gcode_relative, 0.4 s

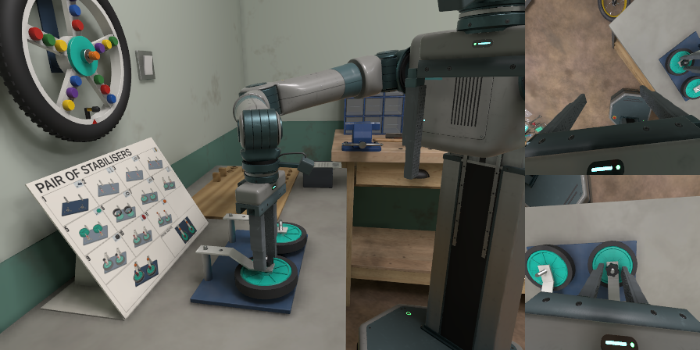R 667 -19 78, 0 0 -100, 83 56 0, 42. L 562 301 304, 0 0 -100, 26 -97 0, 128. Base. Camera 978 519 442, -48 -83 -29, -86 51 -4

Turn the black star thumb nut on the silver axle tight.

T1 G91 G1 X0.4 Y-0.2 Z-0.3 A-0.2 B0.2 C11.9 S2.0
